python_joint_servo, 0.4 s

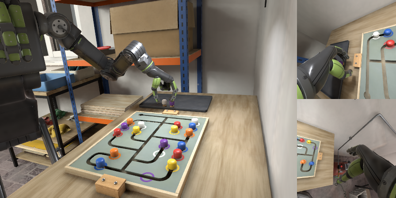R joints 98 15 -77 96 -117 97 -105, 511 10 312, 0 0 -100, 100 0 0, 96, tips 15 -12 123, 21 106 124, 4 106 125, -13 107 122, -28 104 102. L joints -9 45 16 120 16 -98 62, 361 491 70, -1 -1 -100, -49 -87 1, 39, tips 15 -20 124, 24 -74 125, 6 -74 125, -10 -40 66, -21 -39 59. Torso joints 387. Base. Camera 945 -40 329, -75 58 -31, 63 77 -8
right.servo_j([1.713, 0.269, -1.347, 1.668, -2.048, 1.686, -1.825])
right.gripper.move(0.096)
right.move_thumb(0.015, -0.012, 0.123)
right.move_index(0.021, 0.106, 0.124)
right.move_middle(0.004, 0.106, 0.125)
right.move_ring(-0.013, 0.107, 0.122)
right.move_little(-0.028, 0.104, 0.102)
left.servo_j([-0.159, 0.788, 0.283, 2.097, 0.282, -1.713, 1.089])
left.gripper.move(0.039)
left.move_thumb(0.015, -0.020, 0.124)
left.move_index(0.024, -0.074, 0.125)
left.move_middle(0.006, -0.074, 0.125)
left.move_ring(-0.010, -0.040, 0.066)
left.move_little(-0.021, -0.039, 0.059)
torso.move(0.387)
base.move(0.000, 0.000, 0.000)

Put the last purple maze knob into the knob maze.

right.servo_j([1.712, 0.270, -1.347, 1.668, -2.049, 1.685, -1.826])
left.servo_j([-0.272, 0.799, 0.450, 1.990, 0.308, -1.619, 1.054])
